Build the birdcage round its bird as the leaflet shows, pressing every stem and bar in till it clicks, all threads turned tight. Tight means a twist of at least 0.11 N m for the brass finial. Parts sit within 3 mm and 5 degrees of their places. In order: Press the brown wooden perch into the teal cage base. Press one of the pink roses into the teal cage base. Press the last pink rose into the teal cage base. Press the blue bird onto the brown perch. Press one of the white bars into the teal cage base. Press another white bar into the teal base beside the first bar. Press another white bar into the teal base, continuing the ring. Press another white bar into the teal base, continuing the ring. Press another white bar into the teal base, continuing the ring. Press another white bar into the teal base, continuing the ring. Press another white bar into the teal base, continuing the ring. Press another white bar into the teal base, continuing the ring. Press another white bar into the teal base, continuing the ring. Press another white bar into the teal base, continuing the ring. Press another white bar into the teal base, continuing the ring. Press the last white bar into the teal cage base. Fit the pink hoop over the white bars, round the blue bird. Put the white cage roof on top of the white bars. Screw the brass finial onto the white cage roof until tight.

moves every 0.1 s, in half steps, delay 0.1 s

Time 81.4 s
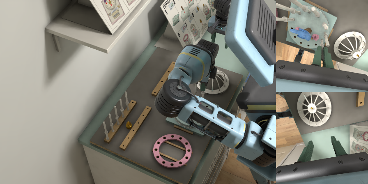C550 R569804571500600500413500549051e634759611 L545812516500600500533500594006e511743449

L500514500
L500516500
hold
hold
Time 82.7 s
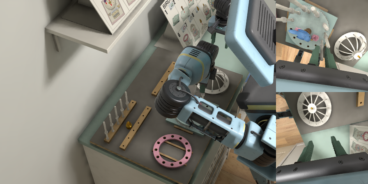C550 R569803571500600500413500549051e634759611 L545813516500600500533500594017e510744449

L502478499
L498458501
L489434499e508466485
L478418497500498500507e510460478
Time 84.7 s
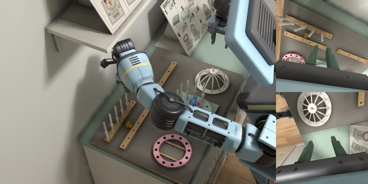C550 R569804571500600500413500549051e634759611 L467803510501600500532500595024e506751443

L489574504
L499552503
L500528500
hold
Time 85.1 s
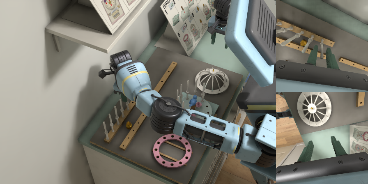C550 R569804571500600500413500549051e634759611 L465817511500600500532500595024e505760445

hold
hold
L500500500500502500476
hold
L500500500500500500500
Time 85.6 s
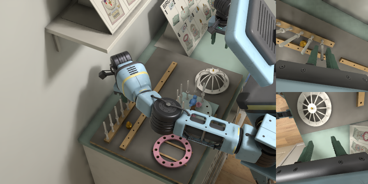C550 R569804571500600500413500549051e634759611 L465817511500600500533500594015e504761445

hold
L500490500
L500470500e503478503
L510454505
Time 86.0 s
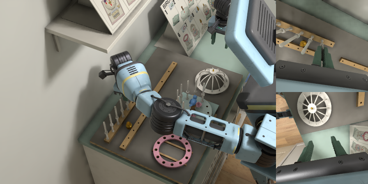C550 R569804571500600500413500549051e634759611 L465817511500600500533500594006e504760445

L530450514
L556454524
L578460532
L593468533
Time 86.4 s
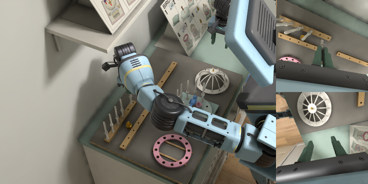C550 R569804571500600500413500549051e634760611 L471807514500600500533500594006e506754445

L599474533e510468505
L600476530
L602480530
L603482525
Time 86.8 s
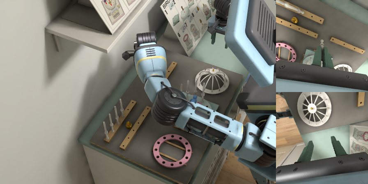C550 R569803571500600500413500549051e634759611 L492800521500600500533500594006e508748446

L604484521
L607486518e516476518
L607488513e517478520
L607490507e517480520
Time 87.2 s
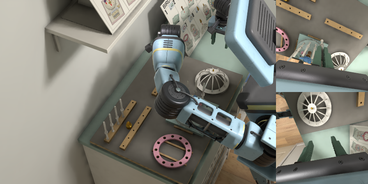C550 R569804571500600500413500549051e634759611 L514797526500600500533500594006e510743449

L606494501e518478517
L604498489e517478513
L604502477e513480506
L588512459e504484494
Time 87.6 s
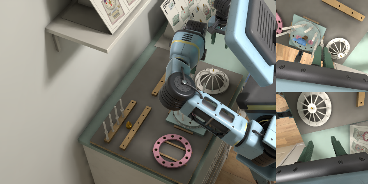C550 R569804571500600500413500549051e634760611 L537796526500600500533500594006e514738453

L565528441
L531538435
L500542441
L486540456499500498500
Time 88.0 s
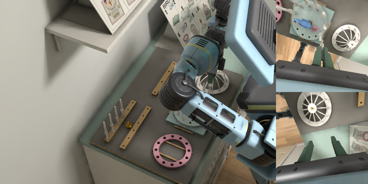C550 R569804571500600500413500549051e634759611 L552801515499600500533500594006e513737450

L488536477
L494524494
L497510499
hold
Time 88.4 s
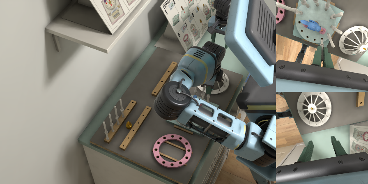C550 R569804571500600500413500549051e634759611 L549808509500600500533500594006e510741445

hold
hold
L500508500
L500516500
L500518500
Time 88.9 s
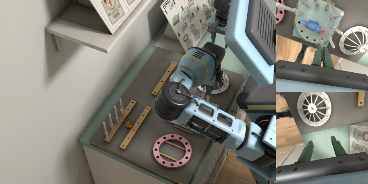C550 R569804571500600500413500549051e634759611 L549809509500600500533500594006e510741445

L500516500
L500516500
L500516500
L500514500
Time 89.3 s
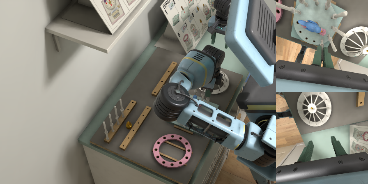C550 R569804571500600500413500549051e634759611 L549813509500600500533500594006e509743446

L500516500
hold
hold
L500504500e502494499
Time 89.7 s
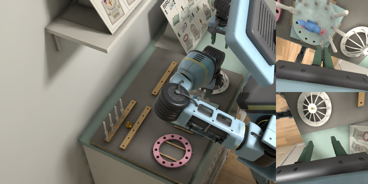C550 R569803571500600500413500549051e634759611 L549813509500600500533500594006e509743446

L500496500
L500494500
hold
hold
L500496500500500500511
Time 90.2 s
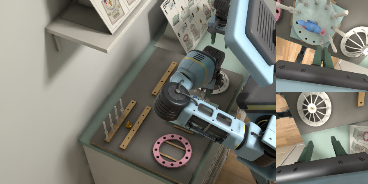C550 R569804571500600500413500549051e634760611 L549813509500600500533500594006e509743446

L500498500
hold
L500496500
L498478501
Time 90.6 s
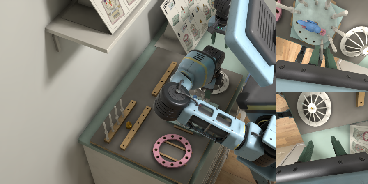C550 R569803571500600500413500549051e634760611 L549813509500600500533500594017e509742446

L498456501
L493430498
L486414496
L463414489e504466461
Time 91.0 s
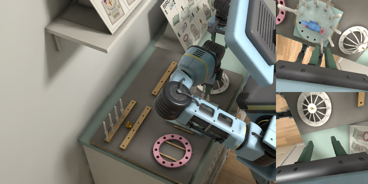C550 R569804571500600500413500549051e634760611 L549804509500600500533500594017e510739444

L438432482500500500507e497478451
L414458480
L401482480
L395502480
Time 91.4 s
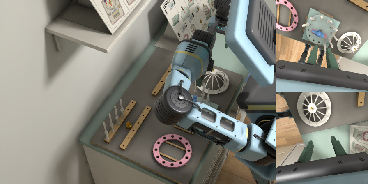C550 R569803571500600500413500549051e634759611 L537789506500600501533499594024e509735434

L393508482
L394514486e487524473
L396516490e492516482
L394518490
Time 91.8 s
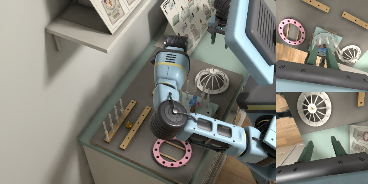C550 R569804571500600500413500549051e634759611 L514790502501600501533499594024e506740425

L393516493
L394518497
L395518500
L394520503
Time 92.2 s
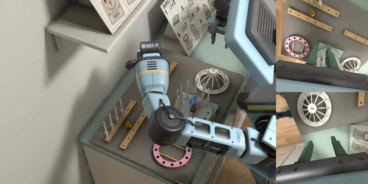C550 R569803571500600500413500549051e634759611 L491794500501600501533499594024e504745424

L394524505e498518540
L402534509
L411546512499500503500
L440566509
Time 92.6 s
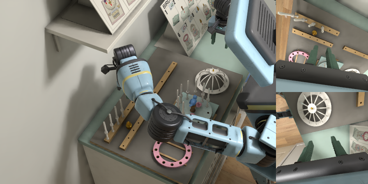C550 R569803571500600500413500549051e634759611 L469799500501600501533499594024e503750432

L471576507
L489568504
L499552503
L501528502
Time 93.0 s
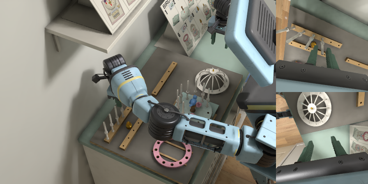C550 R568804571500600500413500549051e634759611 L460814501501600500533500594024e503759438

hold
hold
hold
hold
L500500500500500500476
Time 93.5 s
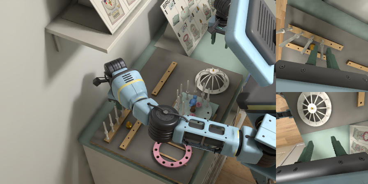C550 R569804571500600500413500549051e634759611 L460817502500600500533500594024e502761438

hold
hold
hold
L500496500
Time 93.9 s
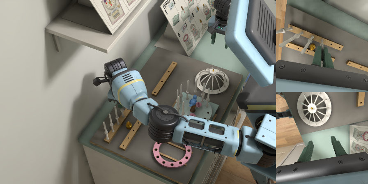C550 R569804571500600500413500549051e634759611 L460817502500600500533500594006e502761438

L500478500e504482499
L504458499
L520452489
L541460478
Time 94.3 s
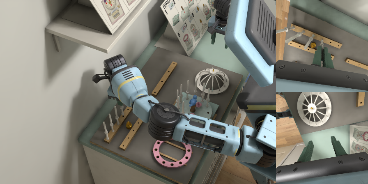C550 R569804571500600500413500549051e634760611 L461811501500600500533500594006e503758438

L567472466
L588486459e496478417
L600494457e499482420
L605498460e502486430
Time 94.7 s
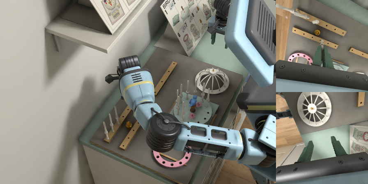C550 R569804571500600500413500549051e634760611 L476806494499600500533500594006e502753424

L607498465e505486444
L608498469501500497500e506488454
L611496472e506490467
L611494479e506486479
